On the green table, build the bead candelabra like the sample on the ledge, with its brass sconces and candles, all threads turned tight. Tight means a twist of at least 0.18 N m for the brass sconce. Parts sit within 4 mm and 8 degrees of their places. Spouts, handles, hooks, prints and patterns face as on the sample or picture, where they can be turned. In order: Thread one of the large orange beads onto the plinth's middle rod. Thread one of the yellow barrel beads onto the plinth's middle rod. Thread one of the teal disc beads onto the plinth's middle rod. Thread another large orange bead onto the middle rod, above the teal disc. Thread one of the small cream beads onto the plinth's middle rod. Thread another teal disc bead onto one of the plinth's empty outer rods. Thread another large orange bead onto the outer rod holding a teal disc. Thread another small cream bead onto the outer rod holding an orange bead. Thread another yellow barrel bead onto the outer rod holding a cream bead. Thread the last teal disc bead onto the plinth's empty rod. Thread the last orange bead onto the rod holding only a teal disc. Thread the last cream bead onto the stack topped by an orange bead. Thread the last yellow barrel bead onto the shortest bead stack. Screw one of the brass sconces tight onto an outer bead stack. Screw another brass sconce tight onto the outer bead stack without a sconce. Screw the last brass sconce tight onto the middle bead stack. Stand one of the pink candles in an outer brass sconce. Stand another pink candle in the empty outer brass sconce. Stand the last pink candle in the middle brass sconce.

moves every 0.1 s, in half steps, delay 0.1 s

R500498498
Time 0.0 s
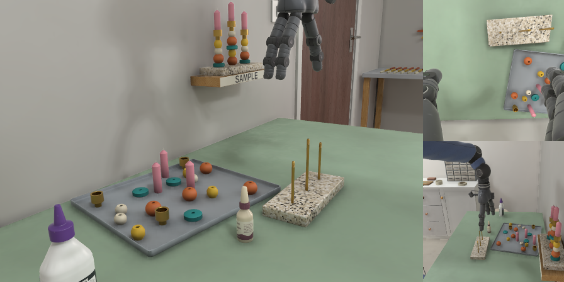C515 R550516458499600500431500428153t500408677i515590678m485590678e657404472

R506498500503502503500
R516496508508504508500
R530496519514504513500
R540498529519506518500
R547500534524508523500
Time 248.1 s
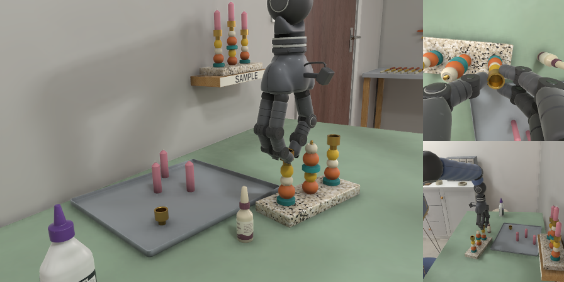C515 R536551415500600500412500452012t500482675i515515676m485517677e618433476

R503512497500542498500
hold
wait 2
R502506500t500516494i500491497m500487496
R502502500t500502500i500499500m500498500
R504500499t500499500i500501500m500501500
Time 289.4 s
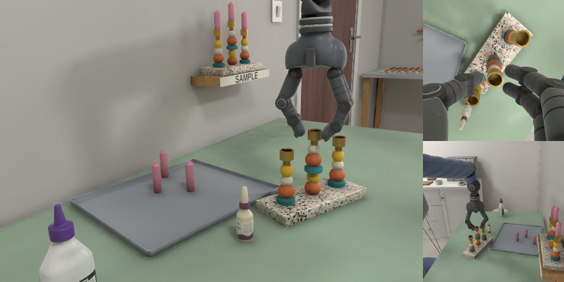C515 R550543424501600500594499465031t500472677i515526678m485526678e638426478

R501498496500404502500
R501496496500406500500e502498500
R501496496500404500500
R501496496500404500500e502496500
R503498495498404500500
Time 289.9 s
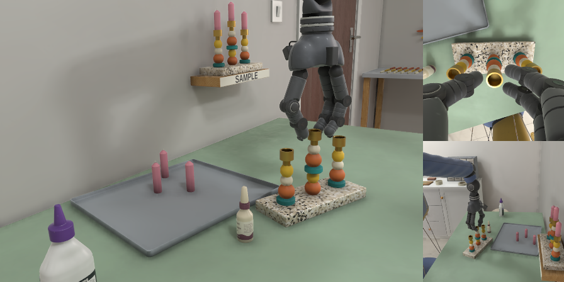C515 R550543424500600500585500552031t500472677i515526678m485526678e638424477

R501498496498404500500e504496499
R503498497500406500500
R503496497500404500500e504498499
R501496498500404500500
R501496498500404500500e504498501
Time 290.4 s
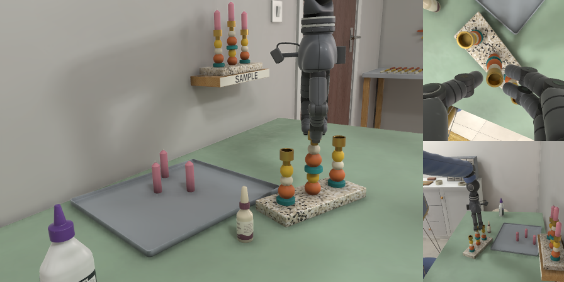C515 R551543424500600500503500600031t500472677i515526678m485526678e638422476

R503498497498406500500
R504498499498416500500e509500502
R502498500500432500500
R500496498500462502500
hold
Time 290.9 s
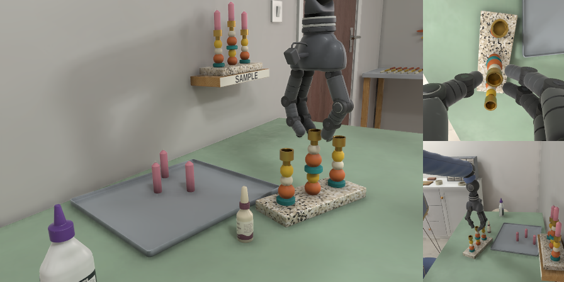C515 R551543424500600500441500581031t500472677i515526678m485526678e639421476

R501498498500498500500
hold
hold
R501496498500504500500t500506500i500495500m500495500
R501496498500508500500
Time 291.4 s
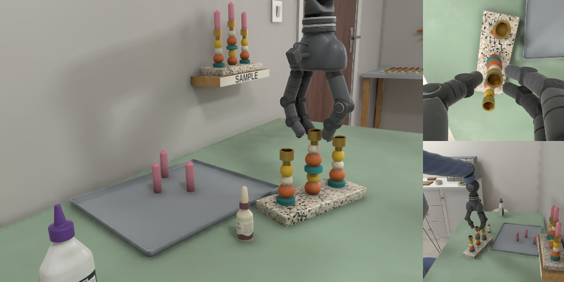C515 R551543424500600500440500580030t500473677i515526678m485525678e639421476

R501498498500510500500t500506499i500495500
R501498496500510500500t500506500i500495500m500495500
R501498496500518500500t500502500i500495500m500495500
R500496498502532500500t500500499e500500500
R500498498502558500500t500503498i500499499m500499499
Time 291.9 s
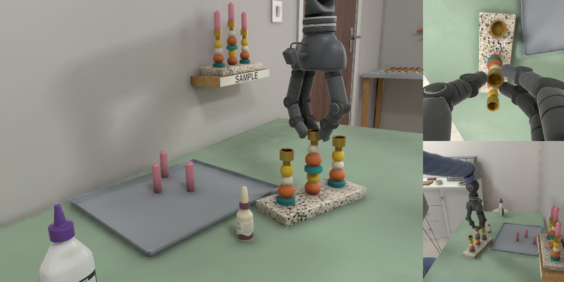C515 R551543423500600500451500587018t500479677i515519678m485519678e639422476

R499498496500582500500m500501499e500508502
R500498498500594500500t500505499i500499499m500500499
R500496498502594500500m500499500e501510506
R500496498502596500500
R500496498502596500500m500498500e503508505
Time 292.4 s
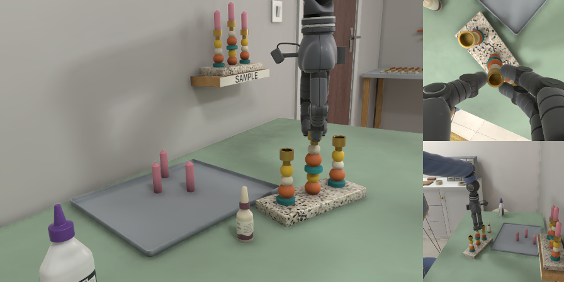C515 R551543423500600500536500593017t500480676i515519678m485519678e638423476

R500496500500596500500
R502496500500594500500e505510505
R502498500502594500500
R501498498502594500500e501508504
R501498498502596500500
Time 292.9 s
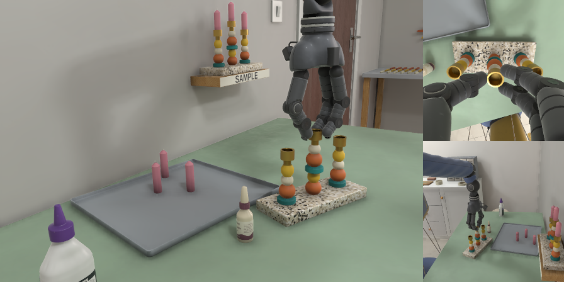C515 R551543424500600500592500539017t500480677i515519678m485519678e638424477

R501496498500596500500e507510504
R502496500500596500500
R502496500502596500500
R501498498502594500500e503510505
R501496498500596500500
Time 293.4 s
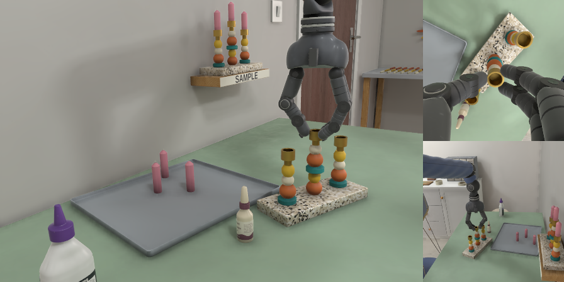C515 R551543424500600500583500444017t500480677i515519678m485519678e639427478

R501496498500594500500e507508504
R502498500502596500500
R501496498502596500500
R503496497500596500500e505510503
R503498497500596500500
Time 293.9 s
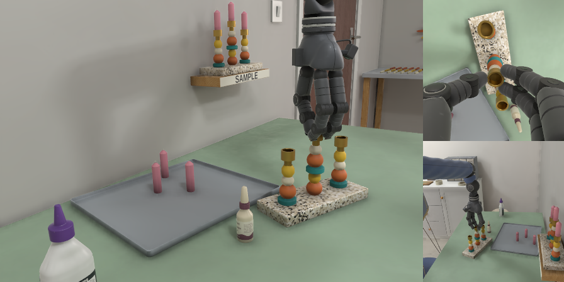C515 R551543424500600500518500402017t500480677i515519678m485519678e640428479

R503496497500596500500m500496499e505510503
R503498497500594498500
R501498498500596500500e503510503
R501498498502596500500
R501496498502596500500e503508503
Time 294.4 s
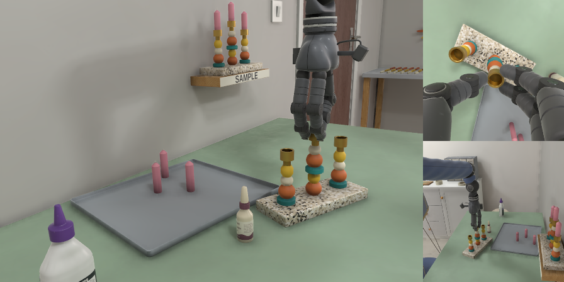C515 R552543424500600500428500431017t500480676i515519678m485520678e640430480

R503498497500596500500
R503496495500596500500e505508503
R503498495500596500500
R501498496502592500500e499508502
R501498496502584500500
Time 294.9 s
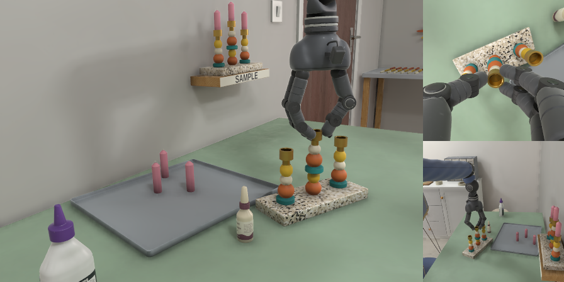C515 R552543424500600500400500504017t500480676i515518678m485520678e640431480

R501496496500570500500e502506501
R501496498500538500500
R501496498500512500500
hold
hold
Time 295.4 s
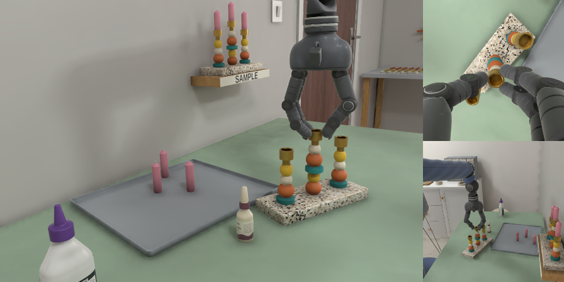C515 R552543424500600500410500543017t500480676i515519678m485520679e640431480

R501498498500498500500t500501500i500499500m500497499
R501498498500492500500i500499500m500499500
R500496500500482500500t500499500i500501500m500501500
R498498500500468500500t500498500i500502500m500503500
R498498500500442500500t500496500i500504500m500504500e504502501
R500498500500418500500t500495500i500505500m500505500
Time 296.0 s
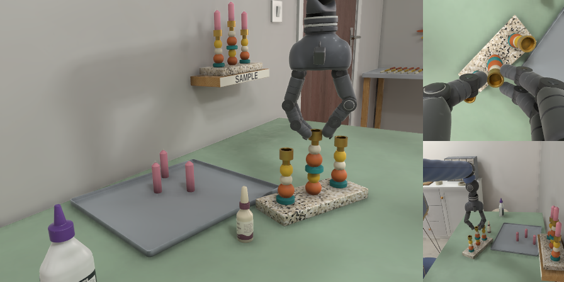C515 R552543424500600500405500530019t500479677i515520678m485521679e640431480

R500496500500408500500t500494500i500505500m500504500e504498501
R500496500500406500500t500496500i500504500
R500496498500404500500e504496501
R500498498498402500500
R500498500498404500500e506500500
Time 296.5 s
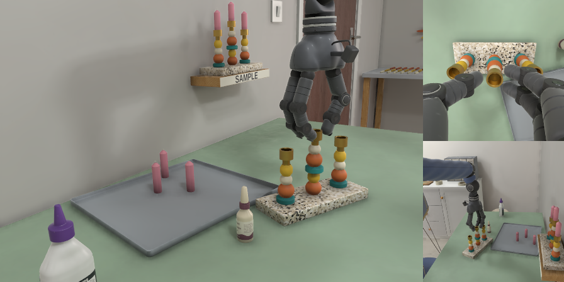C515 R552543424500600500419500442031t500472677i515526678m485526679e640430480

R500498500500404502500
R500496498500404502500e504496499
R500496498500404500500
R500496498500404500500e500496498
R500498498500404500500
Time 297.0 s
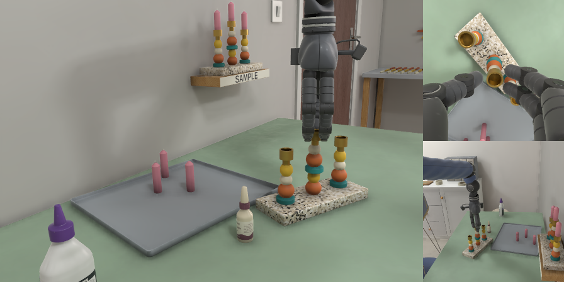C515 R551543425500600500496500400032t500472677i515526678m485526679e640428479

R499498496500404500500e500498500
R499496496500406500500
R499496496500416500500e500498500
R499496496498428500500
R500498498500458502500
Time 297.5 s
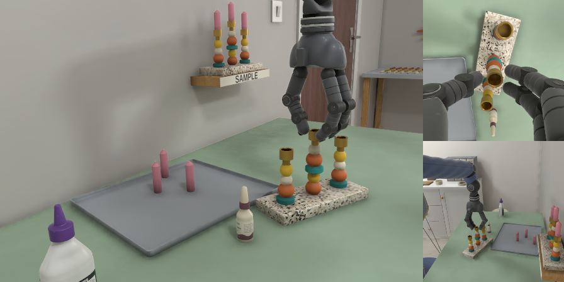C515 R551543424501600500572499430032t500472677i515526678m485526679e639427478

R501498498500486502500
hold
hold
Rt500505499i500496500m500494499
Ri500495500
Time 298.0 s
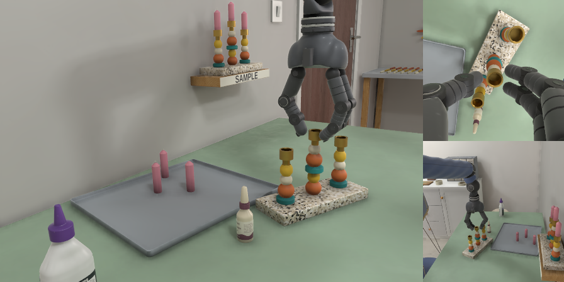C515 R551543424500600500580500440031t500472677i515526678m485526679e639427478

Rt500505500m500494500
Rt500504500i500495500m500495500
Rt500504500i500495500m500495500
Rt500505500m500494500
Rt500499500i500495500m500499500
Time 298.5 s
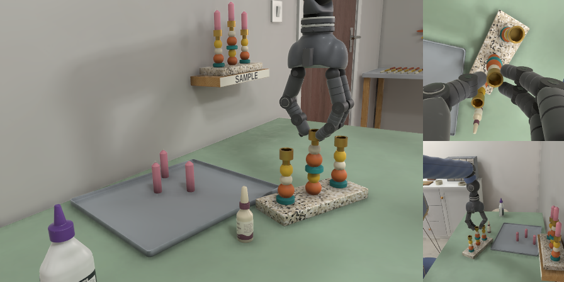C515 R551543424500600500580500439017t500479677i515519678m485518679e639427478

Rt500510496i500492497m500492497
Rt500521490i500484493m500484492
Rt500530485i500478490m500477489
hold
R501500498500502500500
R501504498500506500500
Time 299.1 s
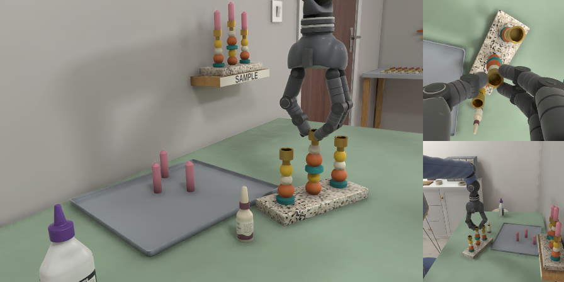C515 R551544424500600500579500439013t500481675i515516677m485516677e639427478

R501506498502518500500e498502500
R501508498502534500500
R501508498500560500500
R504508499500584500500e503514505
R504508499500594500500e503510503
